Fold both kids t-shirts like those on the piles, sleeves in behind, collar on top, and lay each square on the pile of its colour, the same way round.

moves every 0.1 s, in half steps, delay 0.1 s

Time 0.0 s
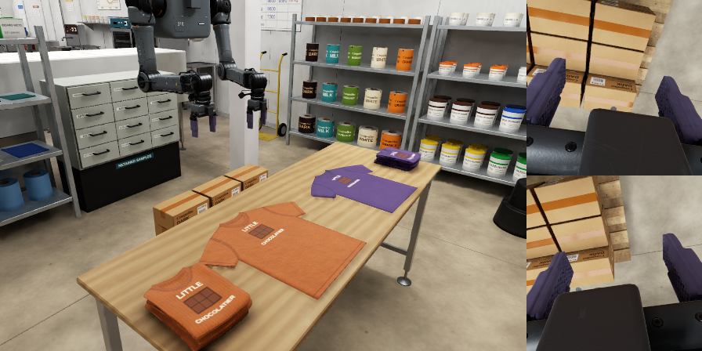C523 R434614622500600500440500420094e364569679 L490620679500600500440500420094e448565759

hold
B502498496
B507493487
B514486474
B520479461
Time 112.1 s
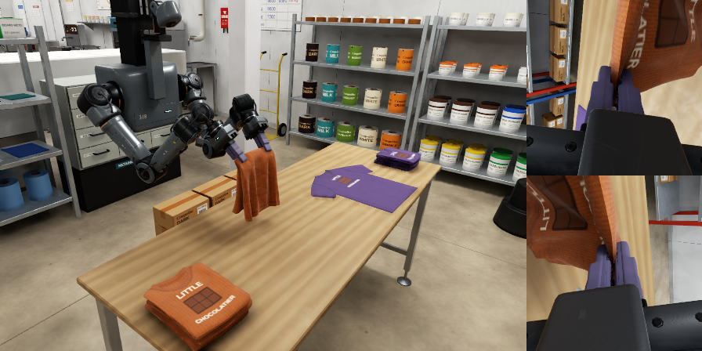C523 R481614540566570472556429458008e387638580 L502614568545570444444571543009e441639651

hold
hold
hold
hold
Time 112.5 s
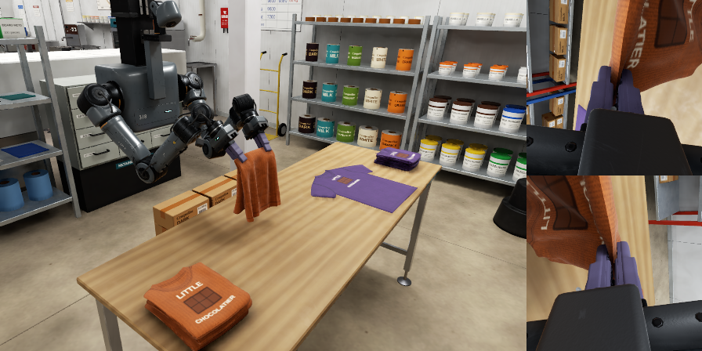C523 R481614540566570472556429458008e387638580 L502614568545570444444571543009e441639651

hold
hold
hold
hold
hold
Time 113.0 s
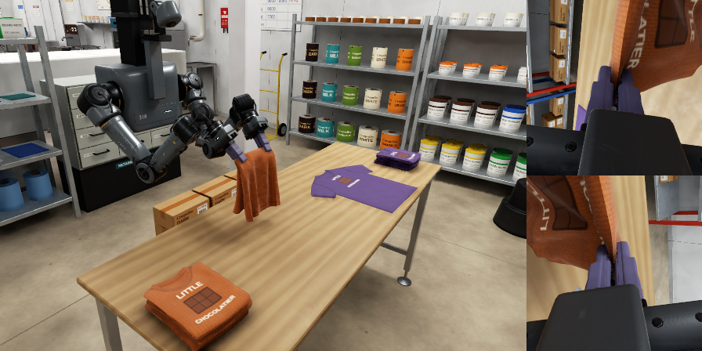C523 R481614540566570472556429458008e387638580 L502614568545570444444571543009e441639651

hold
hold
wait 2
R500494500499500496500 L500494500497500497500
R499486501497500494500 L499486501494500494500
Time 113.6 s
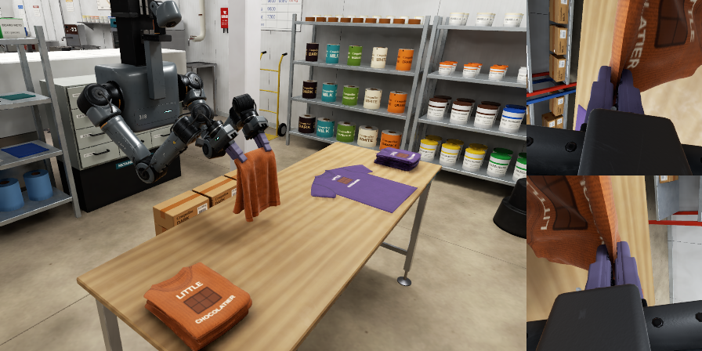C523 R481614540566570472556429458008e387638580 L502614568545570444444571543009e441639651

R499482501494500494500 L499482501494500494500
R499480501494500494500 L499480501496500493500
R497480500496500493500 L497480500496500493500
R499480501496500493500 L499480501494500494500
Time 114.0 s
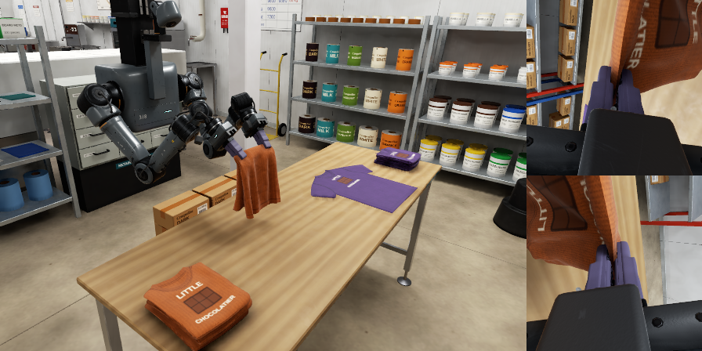C523 R480611541568566469554426460008e386638578 L501611568547566442447574541009e442640652

R499484501496500493500 L499484501494500494500
R500486500496500493500 L500488500496500493500
R500492500 L500492500
hold
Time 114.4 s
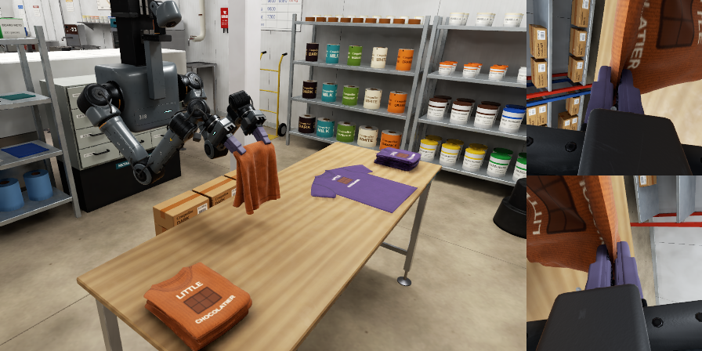C523 R480607541572561467549422462008e385639576 L501607568551561439451579538008e443640654

hold
R500500500499500499500
hold
hold
